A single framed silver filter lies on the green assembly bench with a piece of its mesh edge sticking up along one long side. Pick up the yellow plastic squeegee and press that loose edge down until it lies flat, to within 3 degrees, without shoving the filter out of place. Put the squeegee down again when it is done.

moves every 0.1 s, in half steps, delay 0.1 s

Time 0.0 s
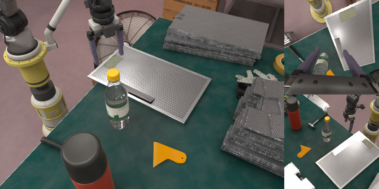C549 R471630404500600500586500551080e409543435

hold
R515500499496500499500
R535500497493502497497
R555500490489504496500
R569502481485504495500
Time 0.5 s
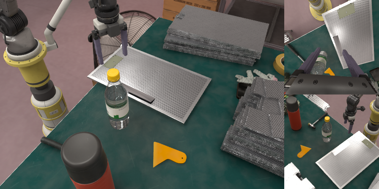C549 R478630402502600495587501550077e414545435

R579506470483504493500
R586508457481504490496
R588514443478506490500
R588520431476506489500
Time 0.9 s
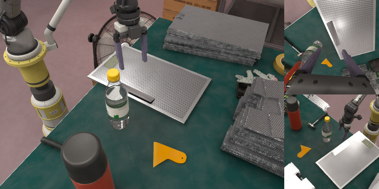C549 R496632393507598480588503546073e426554433

R585526418476506487500
R579530407474506487497
R572536400474506487500
R563540394474506487500
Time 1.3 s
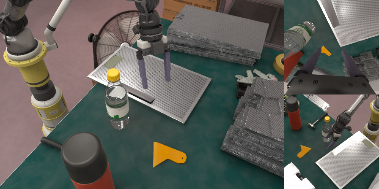C549 R514638374514591462591503542070e439568426

R555544394474506487500
R546548397476504487500
R535550401478504488500
R526550407480504488497
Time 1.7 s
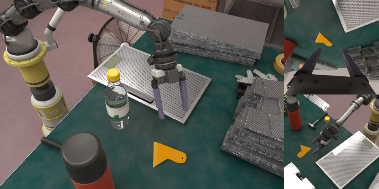C549 R524649352520582446593502537070e447586417

R518548418481502490500
R512548429483502491500
R505542442487502491500
R500538455493502495500
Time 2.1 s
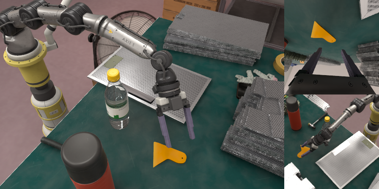C549 R527659336524574437594500535067e450600411

R500524469
R498512487498500500500
hold
hold
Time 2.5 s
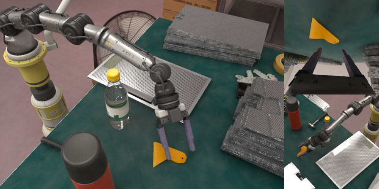C549 R527663332524572435594500535067e450604409

hold
R502502500
R502506500
R502510502
R502512502
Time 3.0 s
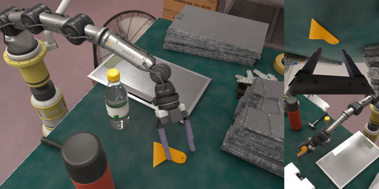C549 R527663332524572435594500535067e450605409

R500512502
R500512500
R502512500
R502512502
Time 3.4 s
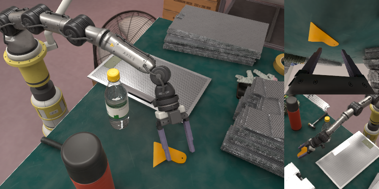C549 R527667332524572435594500535067e450607409

R502510502
R500510502
R500510502
R500510500
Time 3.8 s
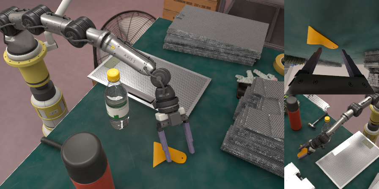C549 R527669333524572435594500535067e451608409

R500512500
R500512500
R500510500
R500510500
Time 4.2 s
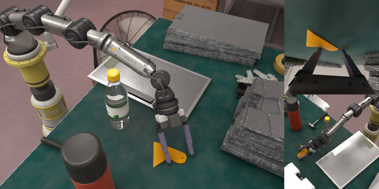C549 R527671333524572435594500535067e451609409

R500500500
hold
hold
hold
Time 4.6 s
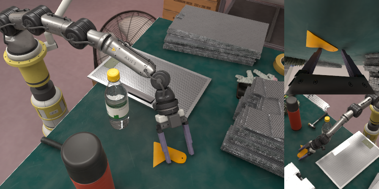C549 R527671333524572435594500535067e451609409

hold
hold
R500502500500500500485
R500504500500500500474
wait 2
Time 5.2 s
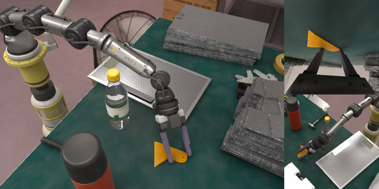C549 R528670332525572435594500535049e451609409

hold
R498510502
hold
R498510502502502498490
hold
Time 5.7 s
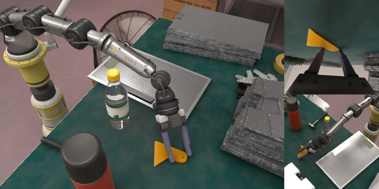C549 R528670332525571434593501536047e451609409

hold
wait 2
R497506504
R497502504
R497494504
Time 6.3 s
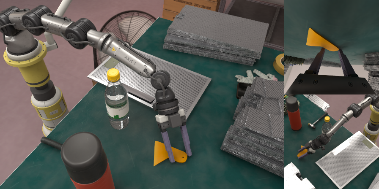C549 R528670333525572435593500536038e451609409

R499486504
R501482504500500500500
hold
hold
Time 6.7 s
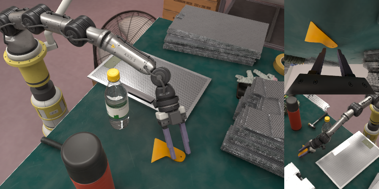C549 R528667333525572435594500535038e450606410

R495502503500500500526
R491502506
R491502506
R493506507
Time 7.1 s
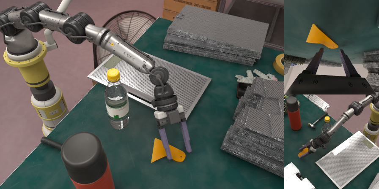C549 R526668334525572435594500535064e450604410

R495506503
R498510502
R500510498
R500510498500500500484
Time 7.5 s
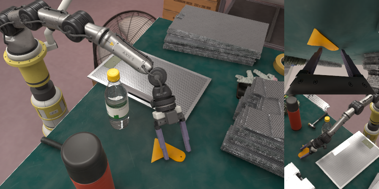C549 R526670335525572435594500535064e450604410

hold
R500502500
hold
R500504502500500500495
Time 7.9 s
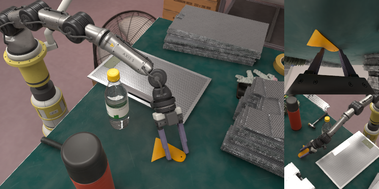C549 R526670335525572435594500535048e450604410

hold
hold
R499508506502504500500
R500506512502506500500
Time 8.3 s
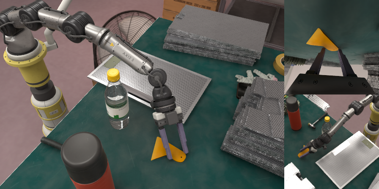C549 R526670335524571434594500534044e450604411

R502508523502510500500
R503508529502514500500
R504508533502516500500
R505508536502518500500
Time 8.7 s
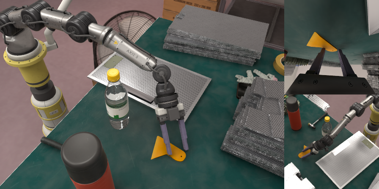C549 R526670339518571432597500526044e452606414

R506508534502516500500
R503508529502514500500
R502508521
R501506515504504501521
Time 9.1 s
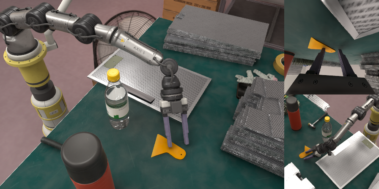C549 R527670344512571430599500516044e455610417

R500506510
hold
R498506502502502500500
R496504499
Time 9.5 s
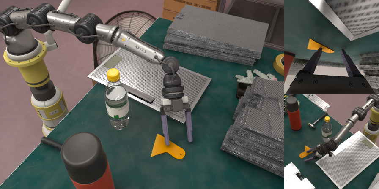C549 R528670346511572431599500516064e455610418

R496498499502498500500
R496492501504490501500
R500488502507474503500
R499490504511462504500
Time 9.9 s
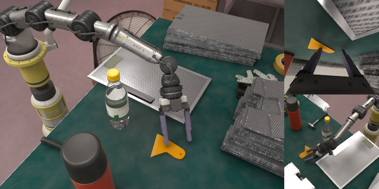C549 R527668346518575436596501529065e453604417

R499496506513454505500
R499498506511452504500
R499500504508464501500
R498500502504476501500
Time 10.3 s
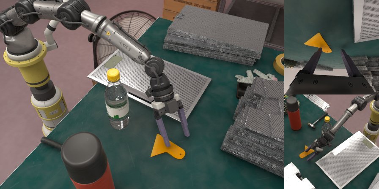C549 R527668347533579449584500554065e447592413

hold
hold
hold
R498498491500502500500
R496496481500506500500
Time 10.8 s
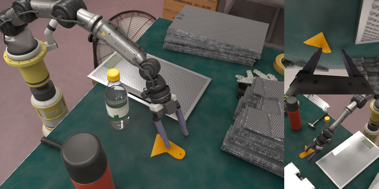C549 R526668347535580451581500558065e446592412

R493498474502508500500
R491502472500508500500
R491506474500508500500
R492508480500506500500
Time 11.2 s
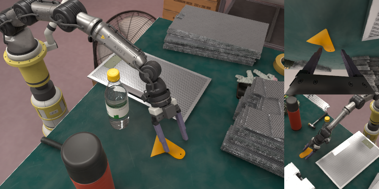C549 R525668341533580449584500554065e446595409

R496508489500504500500
R501508496500502500496
R502510500
R500510500
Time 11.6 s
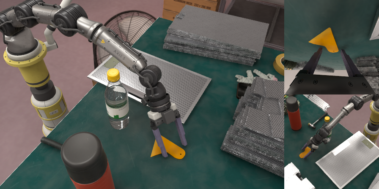C549 R524670339531580449586500551061e446597408

hold
hold
hold
R500500500500500500481
R500502500
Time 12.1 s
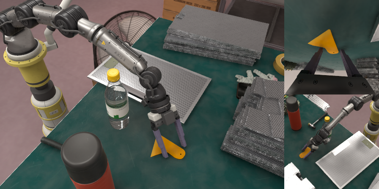C549 R524671339531580449586500551060e446597408

hold
hold
hold
R500502500500500500490
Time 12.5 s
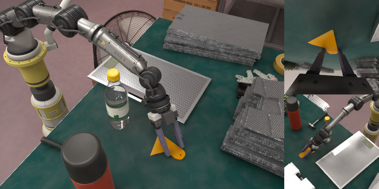C549 R524671339531580449586500551043e446597408

R500502500500500500490
R500504498500500500490
R500502498500500500490
R500502498500500500490
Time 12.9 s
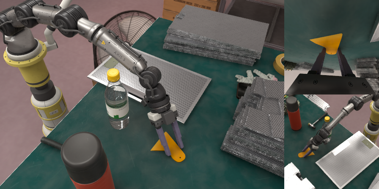C549 R524671339531580449586500552038e446597408

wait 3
R500500500
R500494500
R502484502
R505470505
R505474507
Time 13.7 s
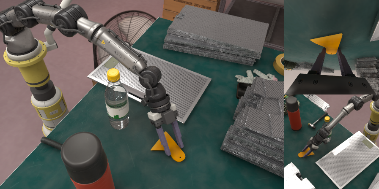C549 R524669339531580449586500552038e446595409

R502486502
hold
hold
hold
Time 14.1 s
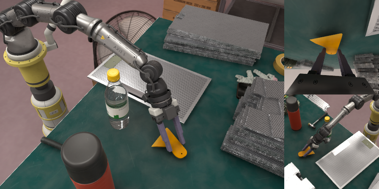C549 R525666340531580449586500552038e446594409

R499490516
R500478535
R499470547500502500500
R493472556502506502500
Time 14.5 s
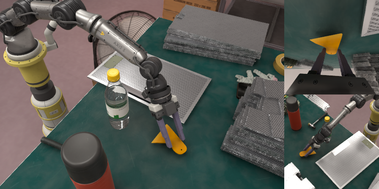C549 R525663345531580448586499551038e445588413

R488470565504512503500
R484470572504518501500
R476470581506524501500
R469474588506526503500
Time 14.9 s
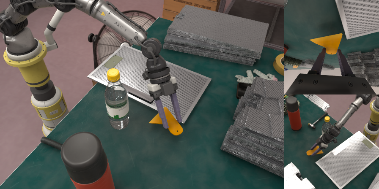C549 R522656360525581447591499542038e443578423

R460476592506530503500
R449480594506534501500
R438482592506536501500
R428488590504538503500
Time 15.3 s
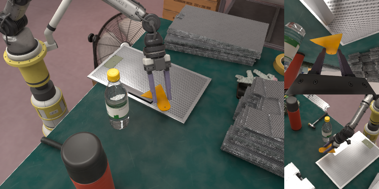C549 R510650383510584446599499516038e439569435

R413494581502540502500
R400500566502540502500
R390506544502540502500
R382514520499540504500
